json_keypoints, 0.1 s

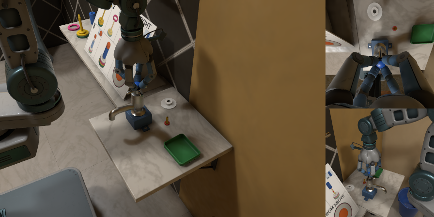R 489 -71 172, 0 0 -100, -66 -75 0, 13, tips 0 -16 156, 20 0 157, 0 16 157, -13 0 156. Camera 245 -700 705, 34 63 -69, 88 -47 1
{"arm": {"points": [489.2, -71.2, 291.8, 500.2, -59.0, 171.7, 478.0, -84.0, 171.8], "thumb": [0.0, -16.4, 156.3], "index": [19.9, 0.0, 157.1], "middle": [0.0, 16.0, 156.6], "ring": [-13.1, 0.0, 155.8]}}

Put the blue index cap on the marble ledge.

{"arm": {"points": [488.2, -75.5, 299.7, 494.5, -68.3, 179.7, 481.3, -83.2, 179.7], "thumb": [0.0, 6.4, 142.4], "index": [-16.2, 0.0, 132.1], "middle": [0.0, -18.9, 131.7], "ring": [18.4, 0.0, 132.2]}}
